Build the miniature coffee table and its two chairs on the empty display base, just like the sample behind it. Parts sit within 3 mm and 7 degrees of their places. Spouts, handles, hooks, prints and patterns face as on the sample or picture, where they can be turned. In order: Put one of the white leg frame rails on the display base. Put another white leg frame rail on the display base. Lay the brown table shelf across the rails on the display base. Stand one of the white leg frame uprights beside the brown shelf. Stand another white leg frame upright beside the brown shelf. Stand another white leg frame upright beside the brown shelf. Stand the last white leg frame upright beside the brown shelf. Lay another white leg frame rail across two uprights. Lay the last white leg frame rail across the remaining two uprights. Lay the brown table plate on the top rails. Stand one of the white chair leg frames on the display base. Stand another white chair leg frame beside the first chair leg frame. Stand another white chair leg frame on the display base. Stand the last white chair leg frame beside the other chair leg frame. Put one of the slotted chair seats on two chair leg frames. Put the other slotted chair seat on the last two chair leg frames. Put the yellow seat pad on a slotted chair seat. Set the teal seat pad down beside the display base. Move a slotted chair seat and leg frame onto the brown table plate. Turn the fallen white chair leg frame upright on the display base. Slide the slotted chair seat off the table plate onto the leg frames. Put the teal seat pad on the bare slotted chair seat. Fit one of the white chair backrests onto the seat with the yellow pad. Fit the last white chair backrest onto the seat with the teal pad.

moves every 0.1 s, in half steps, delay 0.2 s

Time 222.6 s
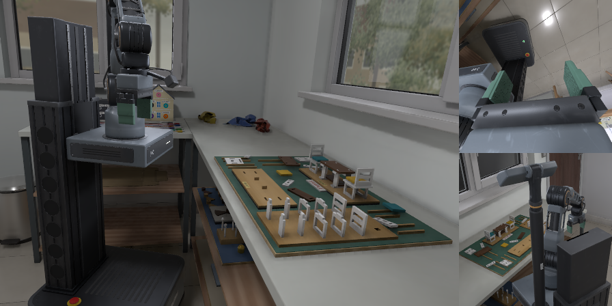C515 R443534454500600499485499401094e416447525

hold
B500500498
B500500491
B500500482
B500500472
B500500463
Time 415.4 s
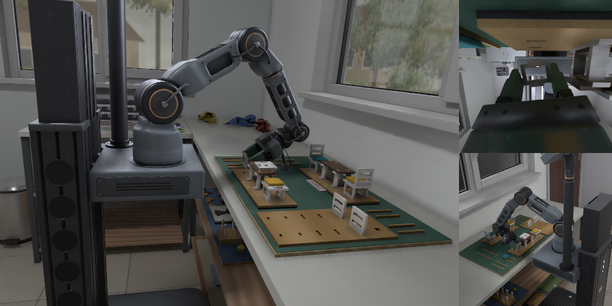C515 R521574515418554482529513405049e513482501

R500518500488506500500
hold
R500504500498502499500
hold
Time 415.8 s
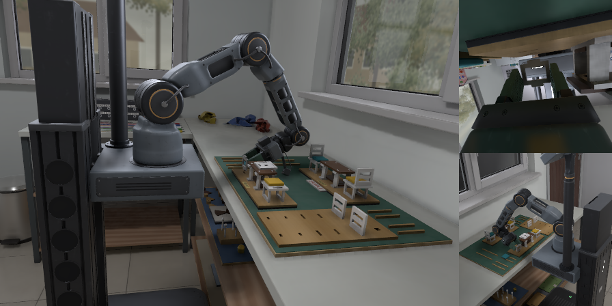C515 R521577515416552481522500402049e515485501

hold
R503506499
R503510499
R502510501
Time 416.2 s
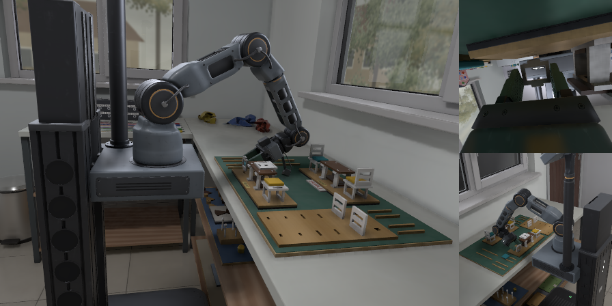C515 R521577515417552482521499402049e515485502

R500508500
R498508499
R499508497
R501508498
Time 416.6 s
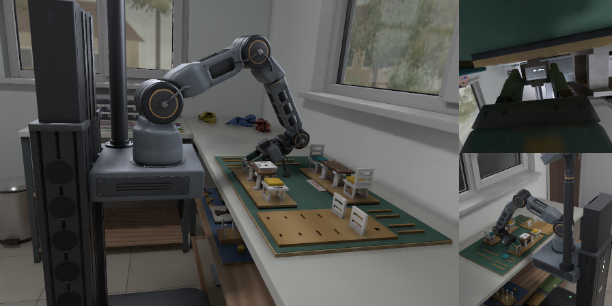C515 R521579515417552482521500402049e516487502

R500506500
hold
hold
R500502500500500500512
R500500500
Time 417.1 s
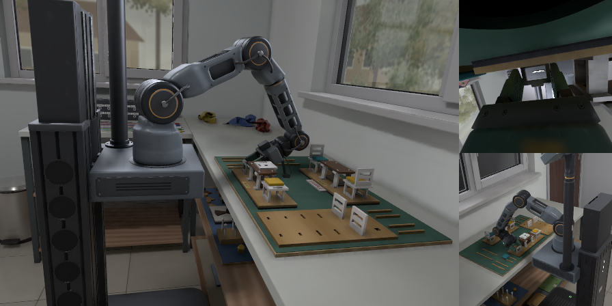C515 R521580515416552482521500402049e516487502

hold
hold
hold
hold
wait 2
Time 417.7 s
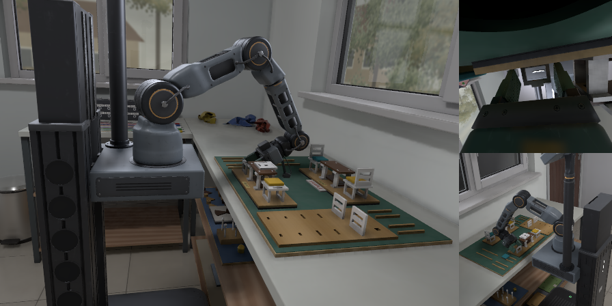C515 R521580515416552482521500402061e516488502

hold
hold
hold
hold
